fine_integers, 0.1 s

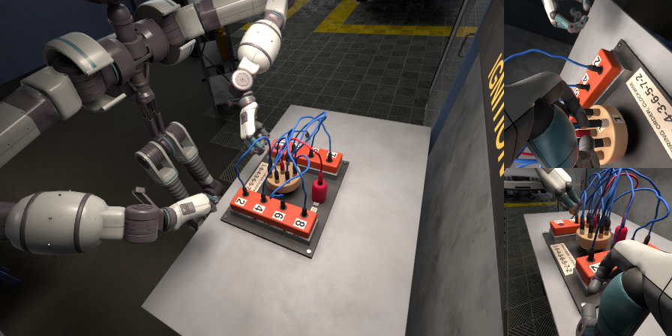R 422 -283 124, -29 36 -89, 67 74 8, 7, tips 25 39 133, 26 77 135, 8 55 93. L 513 32 174, 54 17 -82, -19 98 8, 6, tips 24 -39 133, 26 -77 135, 9 -54 92. Base. Camera 898 -598 807, -43 57 -70, 87 48 -14
42181,-28267,12432,-9519,-25330,-3424,681,2453,3880,13303,2647,7748,13528,830,5453,9299,51328,3243,17442,-2098,25376,1719,618,2428,-3920,13281,2648,-7721,13485,890,-5436,9234,0,0,0

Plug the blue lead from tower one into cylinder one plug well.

42161,-28258,12407,-9520,-25330,-3420,709,2447,3893,13300,2664,7803,13500,904,5433,9369,51083,4022,18099,-2633,27024,2475,625,2431,-3897,13284,2648,-7712,13488,890,-5441,9250,-8,0,1
